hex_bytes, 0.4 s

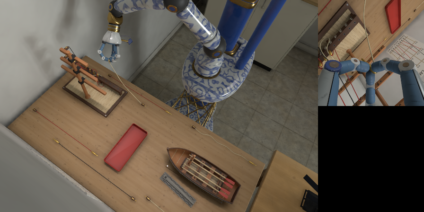R -201 908 727, -16 72 -67, -16 -69 -71, 7, tips 0 -12 131, 9 4 131, -11 4 131. Base. Camera 1152, 5 88 47, 100 -6 0

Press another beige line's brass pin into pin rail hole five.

5D85B49E967854FA67FFF800800800800800800800800800800800800
